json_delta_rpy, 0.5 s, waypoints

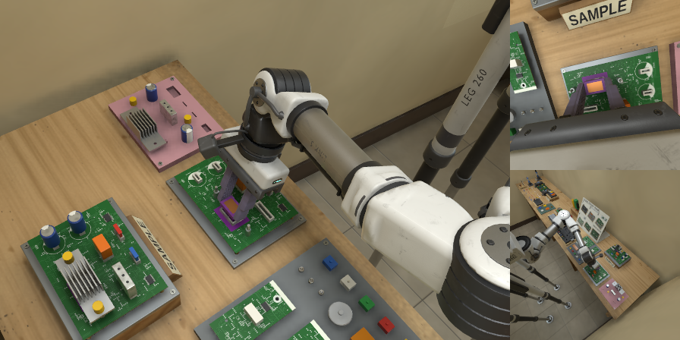R 600 -262 48, 32 -1 -95, -4 -100 0, 35. Base. Camera 902 83 758, -42 -42 -80, -77 64 7

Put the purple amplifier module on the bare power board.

{"arm": {"position": {"x": 0.6, "y": 0.3, "z": -13.4}, "rotation": {"roll": 0.0, "pitch": 0.3, "yaw": 0.0}, "grip": 0.21}, "base": {"forward": 0.0, "left": 0.1, "turn_left": 0.0}}
